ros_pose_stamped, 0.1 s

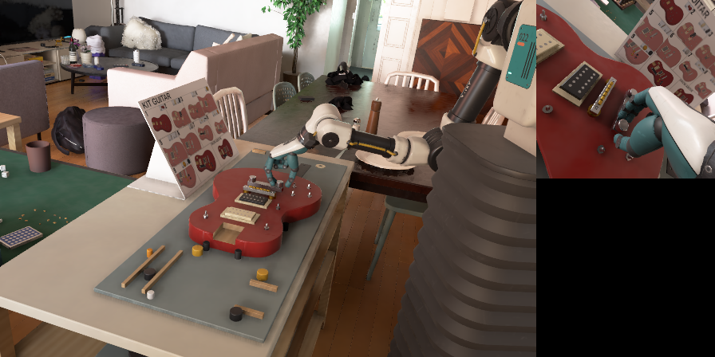R 469 -328 79, -1 -1 -100, 93 -36 0, 26, tips 15 26 124, 23 67 126, 6 68 125, -10 40 64, -22 39 59. Base. Camera 607 865 604, -8 -91 -40, -100 5 9
pose: {position: {x: 0.4687, y: -0.3279, z: 0.0794}, orientation: {x: 0.824, y: 0.566, z: -0.006, w: 0.002}}
gripper: {position: 0.0265}
thumb: {thumb_x: 0.0146, thumb_y: 0.0258, thumb_z: 0.1243}
index: {index_x: 0.0235, index_y: 0.0670, index_z: 0.1256}
middle: {middle_x: 0.0062, middle_y: 0.0676, middle_z: 0.1254}
ring: {ring_x: -0.0103, ring_y: 0.0405, ring_z: 0.0640}
little: {little_x: -0.0218, little_y: 0.0389, little_z: 0.0593}
base: {forward: 0.0000, left: 0.0000, turn_left: 0.000}

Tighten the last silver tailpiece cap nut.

pose: {position: {x: 0.4691, y: -0.3280, z: 0.0789}, orientation: {x: 0.663, y: 0.749, z: -0.002, w: 0.000}}
gripper: {position: 0.0259}
thumb: {thumb_x: 0.0154, thumb_y: 0.0266, thumb_z: 0.1243}
index: {index_x: 0.0235, index_y: 0.0669, index_z: 0.1256}
middle: {middle_x: 0.0062, middle_y: 0.0676, middle_z: 0.1255}
ring: {ring_x: -0.0103, ring_y: 0.0405, ring_z: 0.0660}
little: {little_x: -0.0215, little_y: 0.0387, little_z: 0.0596}
base: {forward: 0.0000, left: -0.0001, turn_left: 0.000}
